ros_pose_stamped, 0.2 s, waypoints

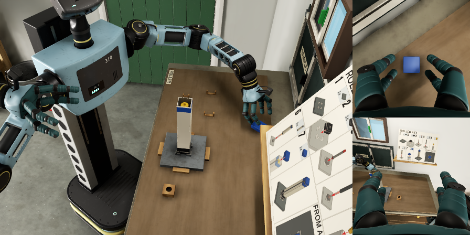R 352 -298 445, 85 49 -19, 51 -85 12, 112, tips 19 -66 131, 19 66 131, -19 66 131, -19 -66 131. L 616 340 75, 50 -6 -87, -12 -99 0, 62, tips 18 39 131, 19 -40 131, -19 -39 131, -19 39 131. Base. Camera 919 -571 993, -44 55 -71, 79 62 -1
right_pose: {position: {x: 0.3515, y: -0.2977, z: 0.4451}, orientation: {x: -0.732, y: -0.243, z: -0.624, w: 0.124}}
right_gripper: {position: 0.1117}
right_thumb: {thumb_x: 0.0186, thumb_y: -0.0659, thumb_z: 0.1312}
right_index: {index_x: 0.0186, index_y: 0.0657, index_z: 0.1312}
right_middle: {middle_x: -0.0186, middle_y: 0.0657, middle_z: 0.1312}
right_ring: {ring_x: -0.0186, ring_y: -0.0657, ring_z: 0.1312}
left_pose: {position: {x: 0.6155, y: 0.3402, z: 0.0755}, orientation: {x: 0.964, y: -0.058, z: 0.258, w: 0.014}}
left_gripper: {position: 0.0621}
left_thumb: {thumb_x: 0.0185, thumb_y: 0.0387, thumb_z: 0.1312}
left_index: {index_x: 0.0186, index_y: -0.0395, index_z: 0.1309}
left_middle: {middle_x: -0.0186, middle_y: -0.0391, middle_z: 0.1311}
left_ring: {ring_x: -0.0186, ring_y: 0.0387, ring_z: 0.1306}
base: {forward: 0.0000, left: 0.0000, turn_left: 0.000}

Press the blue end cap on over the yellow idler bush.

right_pose: {position: {x: 0.3516, y: -0.2979, z: 0.4450}, orientation: {x: -0.733, y: -0.243, z: -0.623, w: 0.124}}
left_pose: {position: {x: 0.6222, y: 0.3392, z: 0.0618}, orientation: {x: 0.965, y: -0.054, z: 0.258, w: 0.013}}
left_gripper: {position: 0.0601}
left_thumb: {thumb_x: 0.0185, thumb_y: 0.0377, thumb_z: 0.1312}
left_index: {index_x: 0.0186, index_y: -0.0385, index_z: 0.1309}
left_middle: {middle_x: -0.0186, middle_y: -0.0381, middle_z: 0.1311}
left_ring: {ring_x: -0.0186, ring_y: 0.0386, ring_z: 0.1307}
base: {forward: 0.0000, left: -0.0001, turn_left: 0.000}
